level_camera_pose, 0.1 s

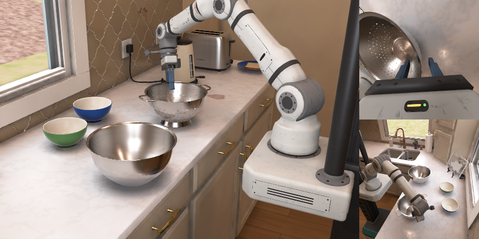R -29 548 1668, 7 93 -35, -19 36 91, 50. Camera 654, 1 38 92, 100 -1 0
R493637667507593465481536591050

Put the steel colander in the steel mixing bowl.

R493637667507593465481536591010
